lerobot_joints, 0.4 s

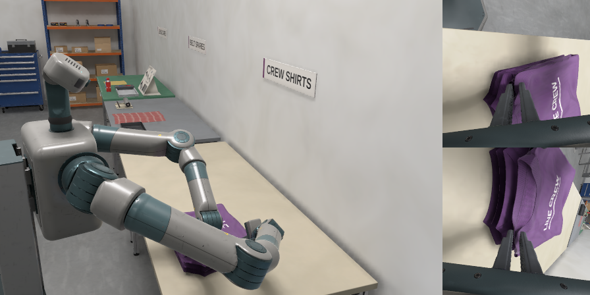R joints 61 45 -84 90 -67 40 -150, 635 -111 886, 11 76 -64, 10 63 77, 14. L joints 85 -18 -119 85 -89 99 -85, 452 -58 888, 8 61 -79, 11 78 61, 14. Torso joints 790. Base. Camera -146 -1222 1750, 49 81 -33, 86 -52 1
{"right_j1.pos": 61.4, "right_j2.pos": 44.8, "right_j3.pos": -84.4, "right_j4.pos": 90.0, "right_j5.pos": -67.4, "right_j6.pos": 39.5, "right_j7.pos": -149.9, "right_grip.pos": 11, "left_j1.pos": 85.2, "left_j2.pos": -17.7, "left_j3.pos": -119.4, "left_j4.pos": 84.7, "left_j5.pos": -88.6, "left_j6.pos": 99.4, "left_j7.pos": -84.5, "left_grip.pos": 11, "t1.pos": 789.5, "forward.pos": 0.0, "left.pos": 0.0, "turn_left.pos": 0.0}

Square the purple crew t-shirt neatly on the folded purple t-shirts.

{"right_j1.pos": 61.3, "right_j2.pos": 47.5, "right_j3.pos": -83.7, "right_j4.pos": 90.8, "right_j5.pos": -66.9, "right_j6.pos": 41.3, "right_j7.pos": -151.2, "right_grip.pos": 11, "left_j1.pos": 85.7, "left_j2.pos": -15.8, "left_j3.pos": -115.9, "left_j4.pos": 88.1, "left_j5.pos": -90.6, "left_j6.pos": 94.6, "left_j7.pos": -83.3, "left_grip.pos": 11, "t1.pos": 789.6, "forward.pos": 0.0, "left.pos": 0.1, "turn_left.pos": 0.0}
